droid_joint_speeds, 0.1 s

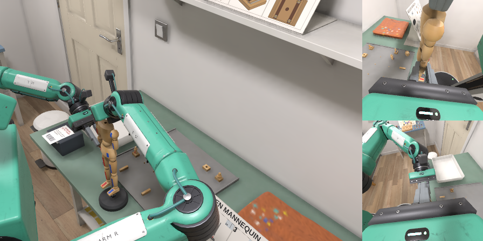R joints 106 6 -85 102 -58 40 -18, 376 258 1170, -26 77 -58, 95 32 0, 0. L joints 81 102 -83 140 -45 41 -56, 372 265 1040, 29 -82 -49, -95 -33 -1, 17. Torso joints 590. Base. Camera 247 -639 1795, 34 73 -60, 92 -39 5

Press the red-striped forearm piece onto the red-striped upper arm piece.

[0.00, 0.00, 0.00, 0.00, 0.00, 0.00, 0.00, 1.00, -0.01, -0.02, 0.01, 0.00, -0.02, -0.01, 0.02, 1.00, 0.000, 0.000, 0.000, 0.00]
